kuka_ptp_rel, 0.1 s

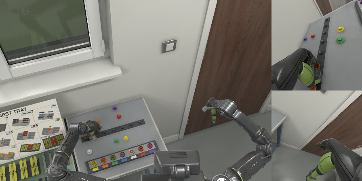R joints 97 63 -60 114 -101 98 -133, 452 -279 1039, 0 0 -100, 100 0 0, 96, tips 15 -12 123, 21 106 124, 4 106 125, -13 107 122, -28 104 102. L joints 105 73 -117 92 113 -44 -32, 497 370 810, -1 0 -100, -77 64 0, 9, tips 18 -29 106, 18 -63 108, 7 -44 73, -10 -40 65, -21 -39 58. Torso joints 291. Base. Camera -444 207 2406, 62 -5 -78, -8 -100 0

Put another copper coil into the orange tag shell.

L: PTP_REL {A1 0.72, A2 0.44, A3 0.55, A4 0.36, A5 0.03, A6 -1.42, A7 -0.09}
L: GRIP(0.0)
L: SET_middle({middle_x 0.0, middle_y -0.1, middle_z -1.1})
L: SET_ring({ring_x 0.0, ring_y 0.0, ring_z -1.2})
